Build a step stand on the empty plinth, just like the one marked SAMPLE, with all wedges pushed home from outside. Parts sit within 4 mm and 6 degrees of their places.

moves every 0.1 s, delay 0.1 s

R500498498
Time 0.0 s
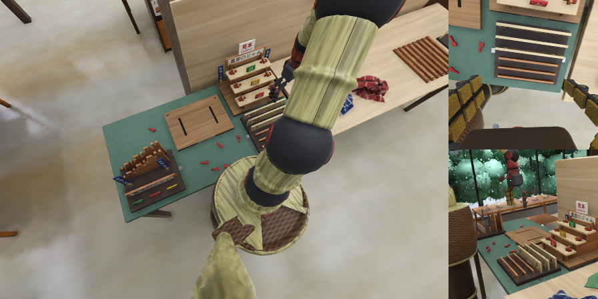C569 R568686390500600500583500556132e544544320

R500500498
R500504499e500507502
R499511499e500514502
R499517498e500521502
R500522498e501524503
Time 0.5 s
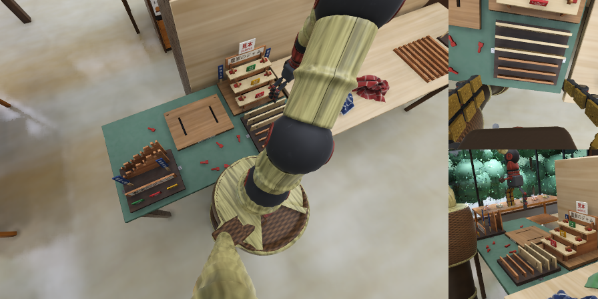C569 R568687391500600500583500556132e544545320

R500527498e502526505
R500526498e501525505
R500522499e501523503
R500518499e500522501
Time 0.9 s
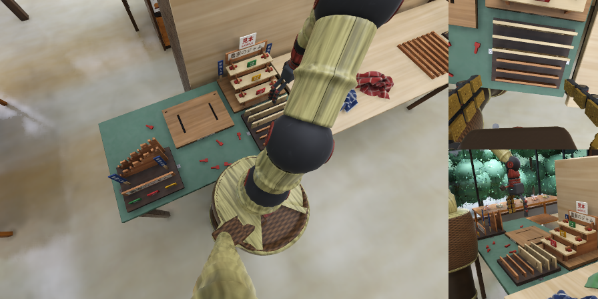C569 R568688390500600500583500556132e544546321

R499519498e500523501
R499520498e500523501
R500521498e500524502
R500521499e501524502
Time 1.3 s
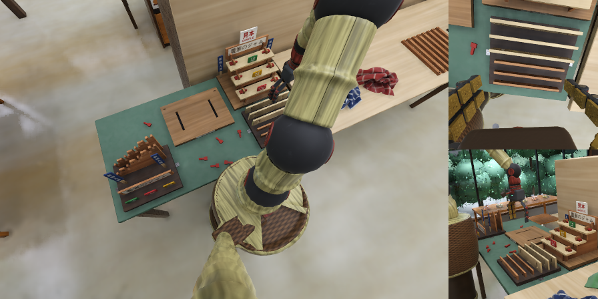C569 R568688390500600500583500556132e544545321

R500521499e500524502
R500520499e500523502
R500519498e500522501
R500519498e500522502
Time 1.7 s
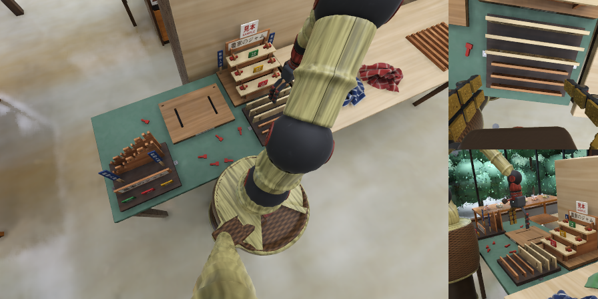C569 R568688391500600500583500556132e544545321

R499519498e500522502
R499519499e500522502
R500518499e500522501
R500515499e500521499
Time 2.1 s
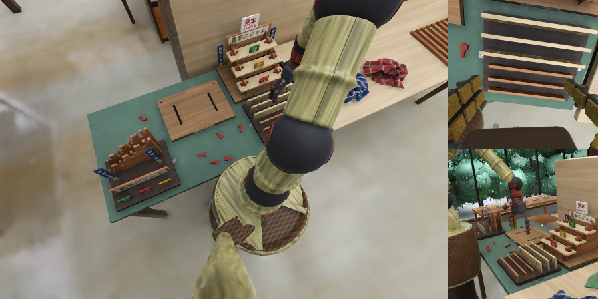C569 R568688391500600500583500556132e544545321

R500509498e499515499
hold
hold
R500499499
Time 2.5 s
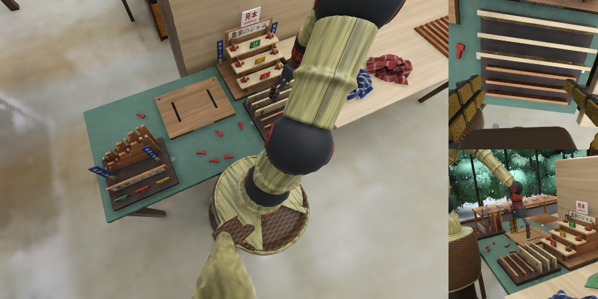C569 R568686390500600500583500556132e544544320

hold
hold
hold
B496504493
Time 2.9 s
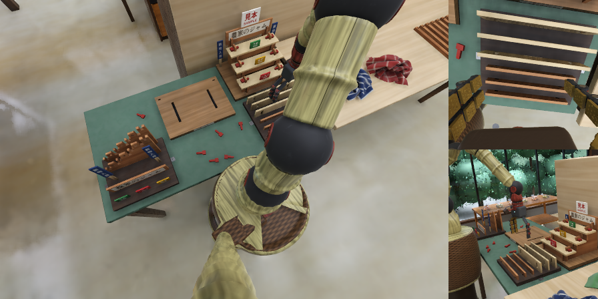C569 R568687391500600500583500556132e544544320

B487514477
B478525459
B472532447
B471533446
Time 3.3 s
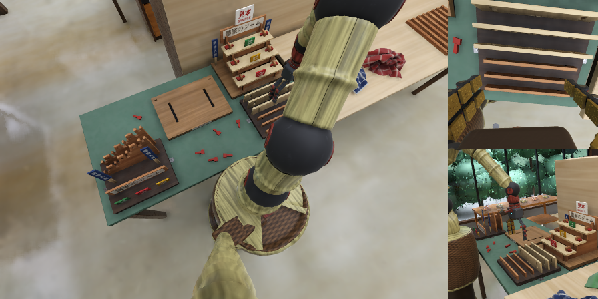C569 R568687389500600499583500556132e544544315

B475527455
B485517473
hold
hold
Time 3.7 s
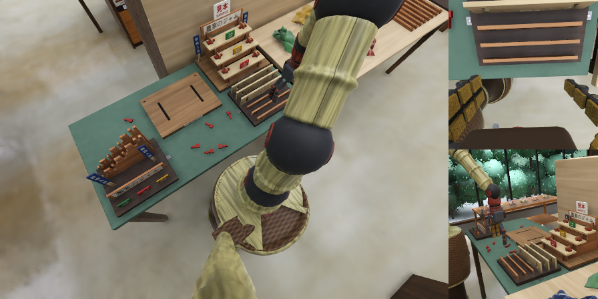C569 R568686392500600500583500556132e544544324

hold
hold
hold
R490496493500502500460
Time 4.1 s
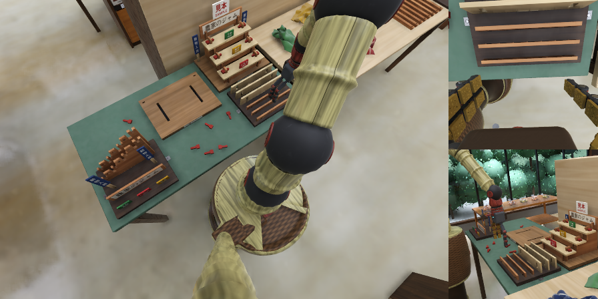C569 R568687390500600499583500556132e544544320

R478497492500505500460
R460496487500509500460
R447493482500512500500
R437491478500514500460
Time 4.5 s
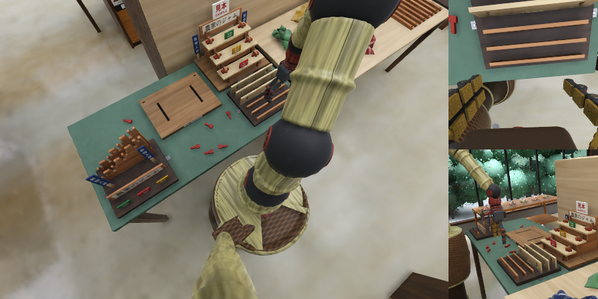C569 R560686388500600499586500550127e540543318

R433491476500515501460
R431492475500516501460
R431491476500516501460
R431491476500516501460
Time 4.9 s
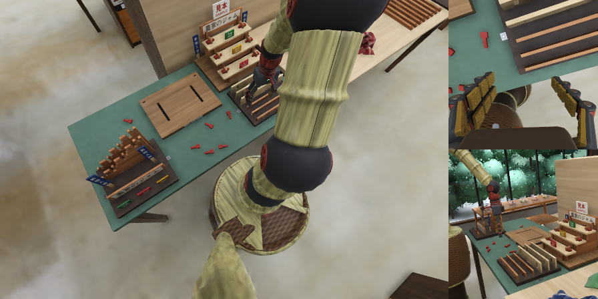C569 R531683379501600500596499529088e527537307

R431491476500516502460
R431492475500516502460
R431492475499516502500
R430492475499516502500
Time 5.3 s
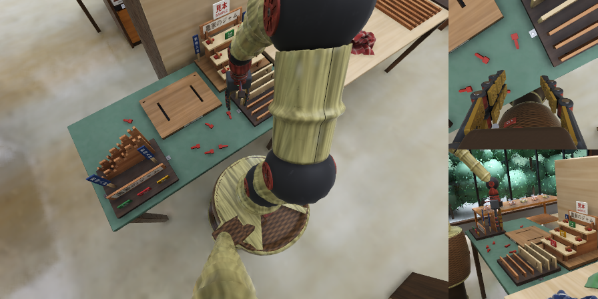C569 R504680370502600501600498507052e519535299

R430491476499516502500
R431491476500517502500
R431491476500517502500
R431492475500516502500
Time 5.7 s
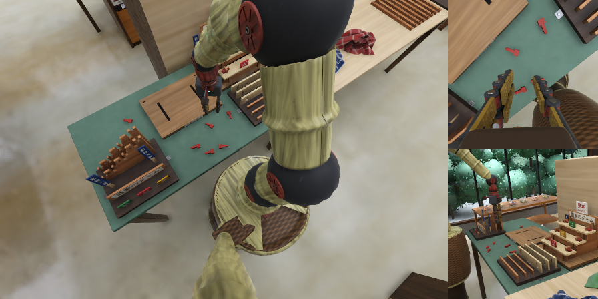C569 R480678362502600501599498487035e514534297

R431492476499516502500
R431492476499516502500
R431491476499516502500
R431491476499516502500
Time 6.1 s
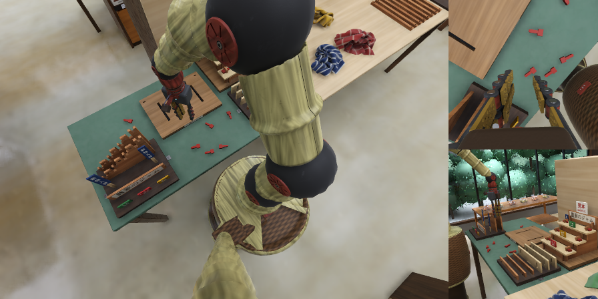C569 R453675353502600501594498465035e505535296

R432491477499517502500
R432492477500517502500
R432492476500516502500
R431492476500516502500
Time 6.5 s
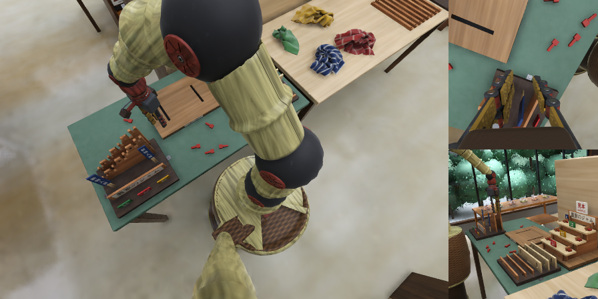C569 R423672343502600501582499443035e489539296

R431494476499516502500
R432499477499516502500
R435503478499516501500
R444510481500514501500
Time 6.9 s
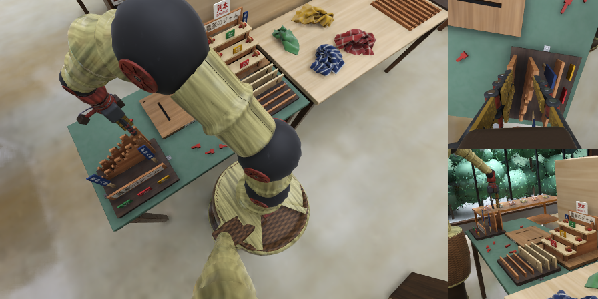C569 R399670335501600500569499428035e477544296

R455516484500511502500
R474519490500507502500
R488516495
R498509500
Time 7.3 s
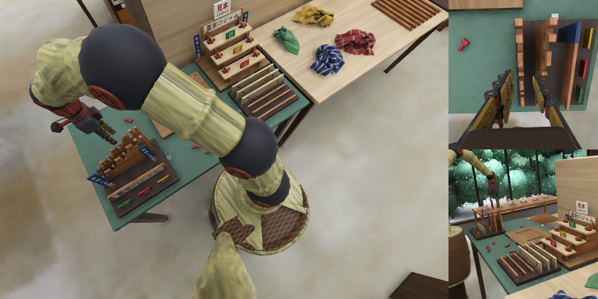C569 R381676328502600500557499418035e464553296

hold
hold
hold
hold
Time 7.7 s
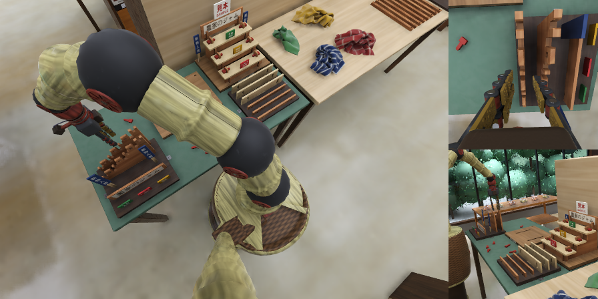C569 R379679328500600500557500418035e463554297

hold
R502497500
hold
hold
R502498499
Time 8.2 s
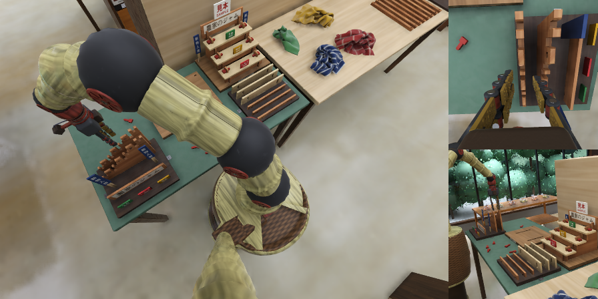C569 R379679328500600500557500418035e463554296

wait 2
R503503502500501500500
R505511504
R505527504
R503540502
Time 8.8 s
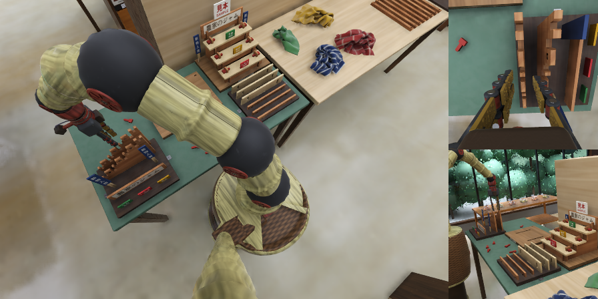C569 R380681329501600500556500417035e462555297

R501548500
R501547499
R502538499
R503526500
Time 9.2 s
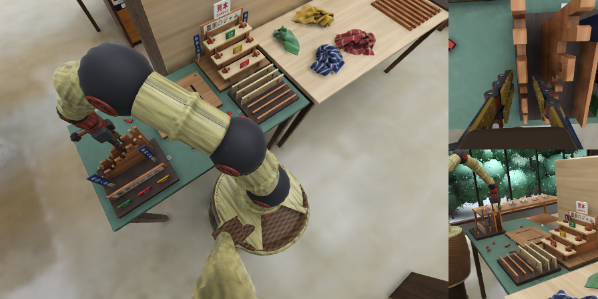C569 R380701329501600500556499417035e454565300

R502511500
hold
hold
R501498500500500500465
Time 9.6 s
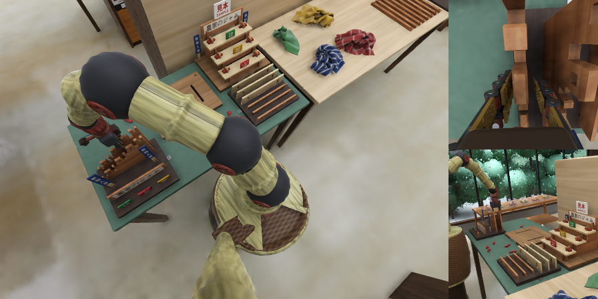C569 R381706329501600500556500417035e453567301

hold
hold
hold
hold
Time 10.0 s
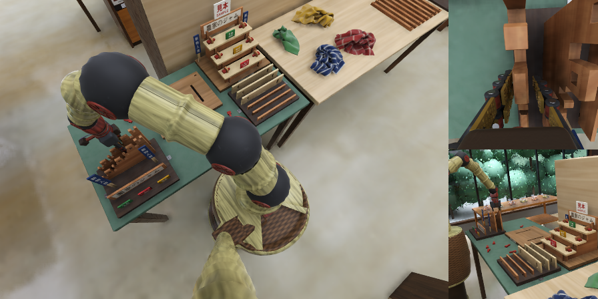C569 R380707329501600500556499417031e453567301

hold
hold
hold
hold
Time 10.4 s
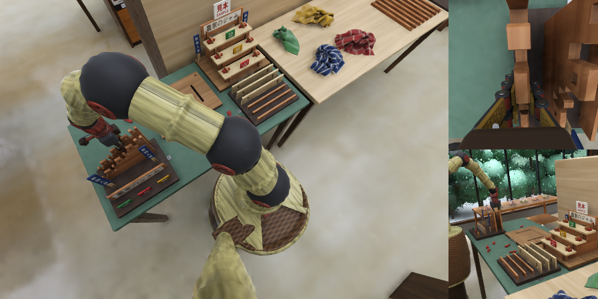C569 R380706330501600500556500417012e453567301

hold
hold
hold
R501489499
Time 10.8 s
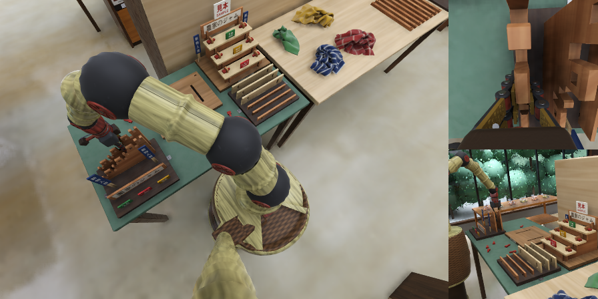C569 R380706330501600500556499417011e453567301

R502480501
R506475507500497501500
R513478516500493500500
R524483529500487500500
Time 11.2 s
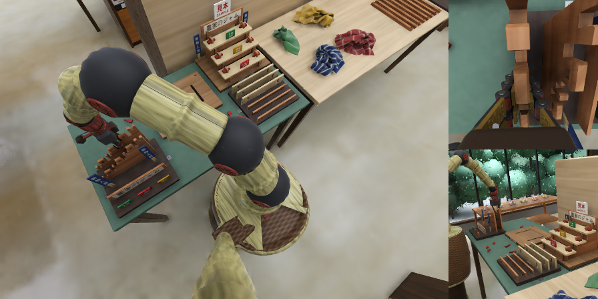C569 R381701330500600500557500418011e456564301

R532488542500482500500
R538492551500477500500
R541494555500476500500
R542495556500475499500
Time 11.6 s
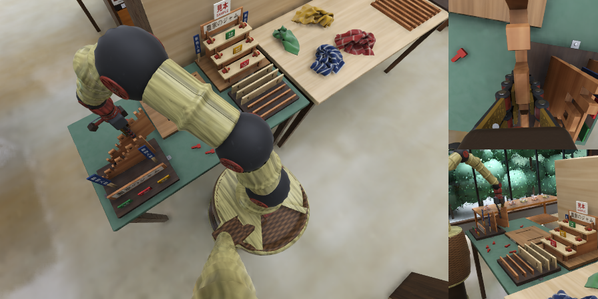C569 R392696345500600500575500433011e463560307

R542496556501475499500
R542497555501474499500
R542497555501475500500
R543498556501475500500
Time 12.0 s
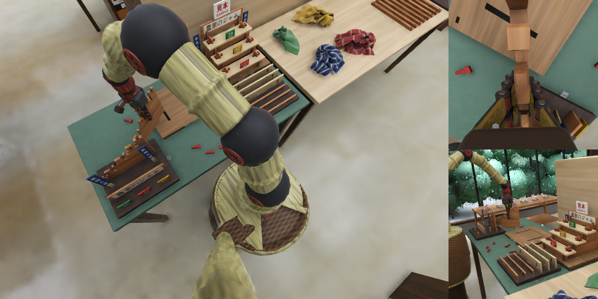C569 R410695370500600499594500467011e473559320

R542498557501475500500
R542498556501475500500
R542497556501475500500
R543498555501475499500
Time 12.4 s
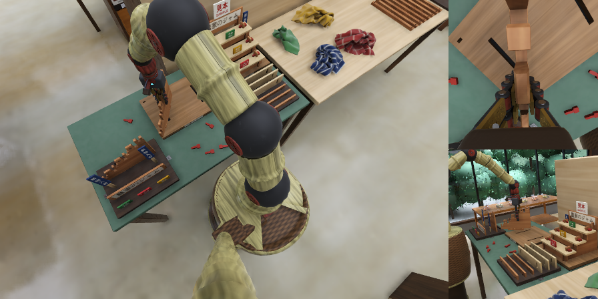C569 R424695389499600499600501497011e479560328

R542499556501475499500
R541500555501475500500
R540501554501476500500
R536504546501479500500
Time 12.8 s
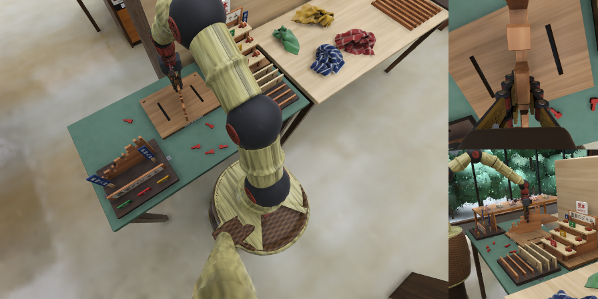C569 R443696414499600499594501535011e488566342

R529506538501482500500
R520507525501488500500
R511507514502493499500
R505504505502497499500
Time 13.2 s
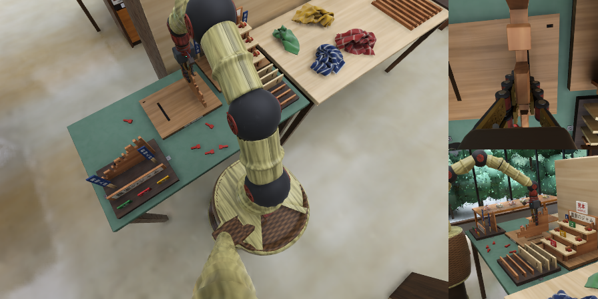C569 R453699427499600499584501555011e491572348

hold
hold
hold
hold
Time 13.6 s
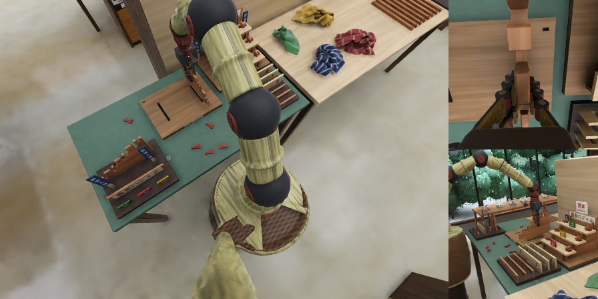C569 R454700429500600501583500556011e491572349

hold
hold
R500498498
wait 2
R500498499
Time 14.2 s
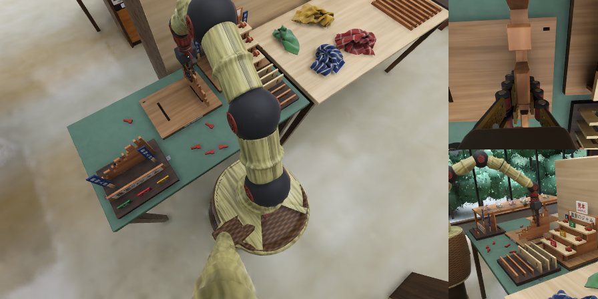C569 R454700428500600501583500556011e491572349

hold
hold
R499501500
R498505501
R498511500
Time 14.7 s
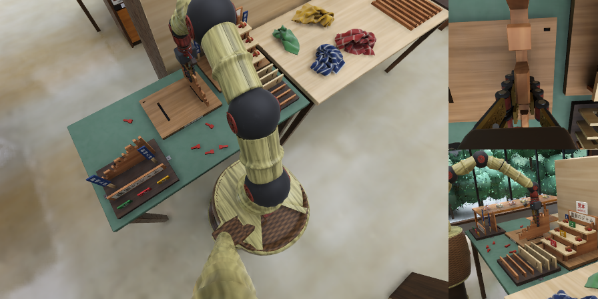C569 R453701429500600500583500556011e490573350

R500514500
R501512499
R501508499
R501503499
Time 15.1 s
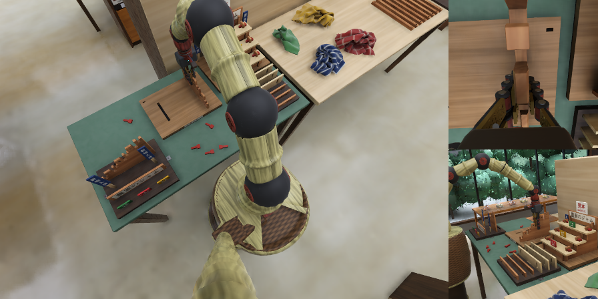C569 R453707429500600500583500556011e490576351

hold
hold
R500500499500499500523
hold
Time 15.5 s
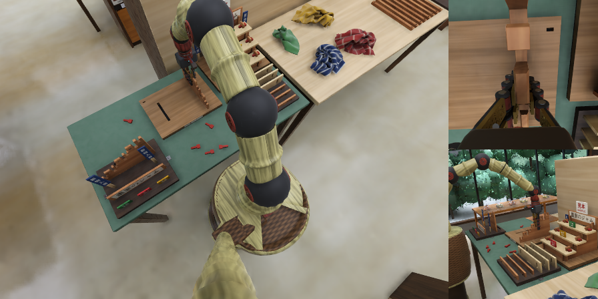C569 R453707429500600501583500556011e489576351

hold
hold
hold
hold
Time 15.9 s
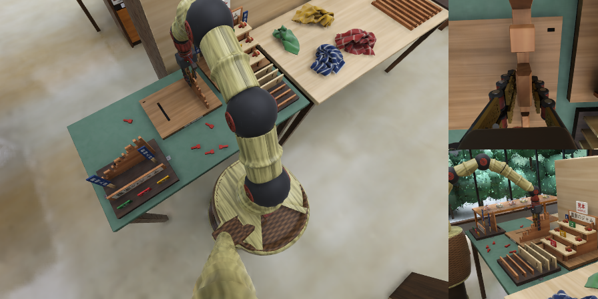C569 R453707429500600500582500557029e489576351

hold
hold
hold
hold
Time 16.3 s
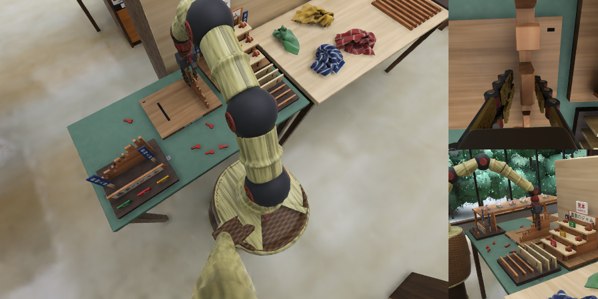C569 R453707429500600500582500557035e489576351

R501498499
hold
hold
hold
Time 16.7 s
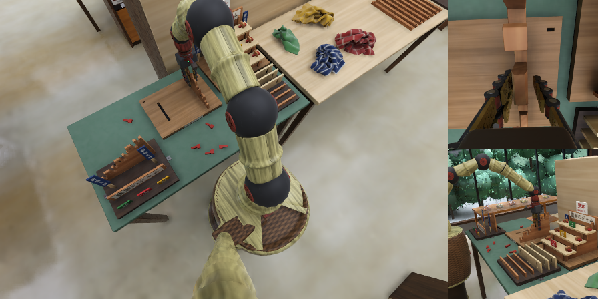C569 R453707429500600500582500557035e489576351

hold
hold
hold
R501488499
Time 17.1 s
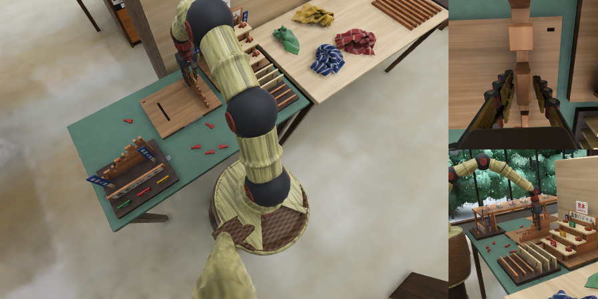C569 R453707429500600500582500557035e489576351

R501476499
R500457500
R501447498
R501443499
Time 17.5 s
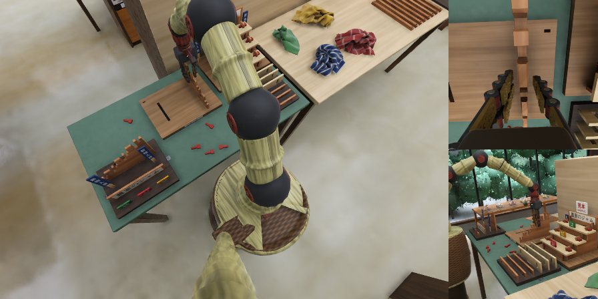C569 R453696429500600501582500557035e491572348

R500450498499501500500
R495463491499504500500
R489475481499508500500
R480483464500514500500
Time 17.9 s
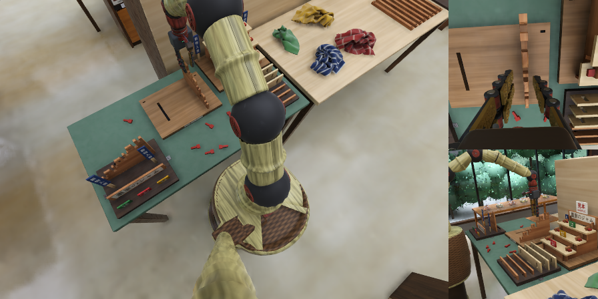C569 R451678425500600500585500552035e493561341

R472486450500519500500
R466490440500523500500
R465492437499524500500
R465495437499525500500
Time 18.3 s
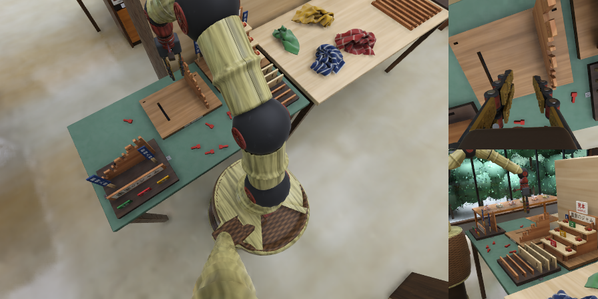C569 R438674405500600501597500525035e489553328

R465496438499525500500
R465497437499525500500
R465496437499525500500
R465497437499525501500
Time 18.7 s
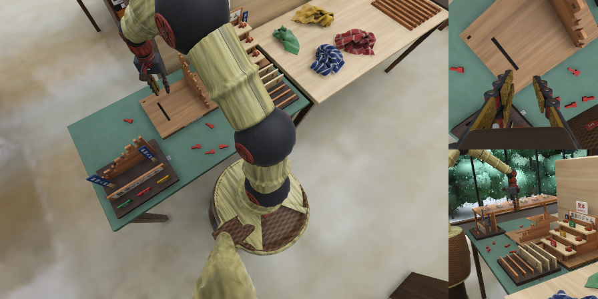C569 R424673380501600501600499491035e485548315

R465497437499525501500
R465496437499525501500
R465496437499525501500
R465497438499525501500
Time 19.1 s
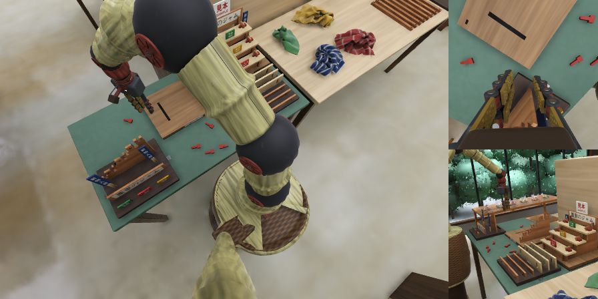C569 R411673358501600501592499461035e482546307

R465498437499525501500
R466501437499525501500
R466503439499524501500
R471508447499521501500
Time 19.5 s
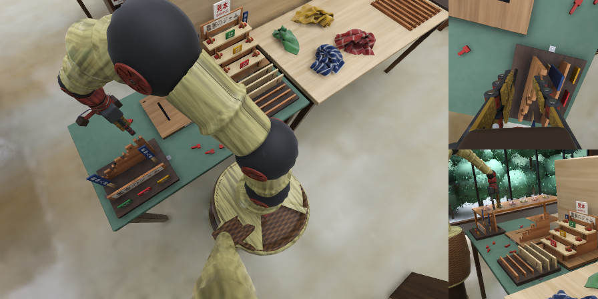C569 R397673334501600501573500432035e477545297

R476511457499518501500
R485513473499512501500
R492512485499506501500
R498508495499502501500
